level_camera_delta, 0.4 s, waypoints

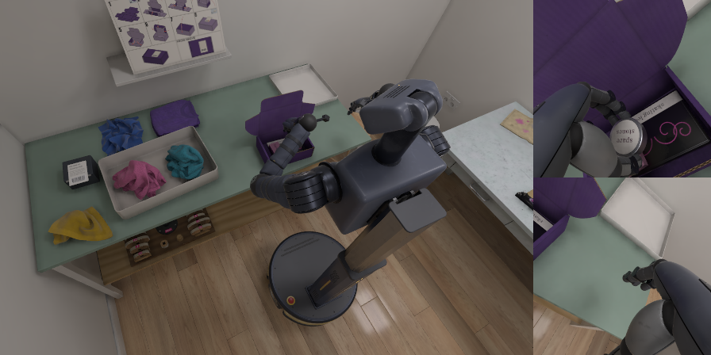R 473 959 921, 7 99 -15, -41 17 90, 96, tips 15 -15 122, 21 106 124, 4 110 124, -12 109 120, -28 107 100. L 190 1054 893, 0 100 -2, 38 -2 -92, 43, tips 15 -16 124, 24 -74 126, 6 -74 125, -10 -43 56, -22 -42 51. Base. Camera 2001, 5 85 53, 100 -6 0

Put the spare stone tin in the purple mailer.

R499500500502500501500t500500500i501504498m500500500r500500500 L522508520502500500486t501484497i499508499m500508498r500500500l501502501 B500500501
